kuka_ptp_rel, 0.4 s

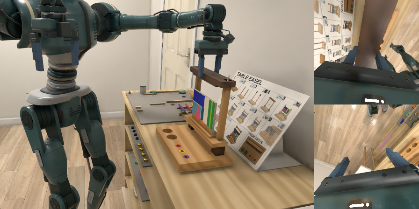R joints -11 125 25 134 122 -74 50, 303 -265 353, 0 0 -100, 0 100 0, 110. L joints 92 15 -83 50 -94 97 -10, 613 141 299, 1 1 -100, -70 -71 -1, 51. Torso joints 482. Base. Camera 895 -730 483, -47 82 -33, 86 50 4

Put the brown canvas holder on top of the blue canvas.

R: PTP_REL {A1 -0.11, A2 0.10, A3 0.07, A4 -0.06, A5 0.04, A6 0.05, A7 0.00}
L: PTP_REL {A1 -1.64, A2 0.48, A3 -0.44, A4 0.97, A5 -0.53, A6 -1.60, A7 0.43}
L: GRIP(41.9)
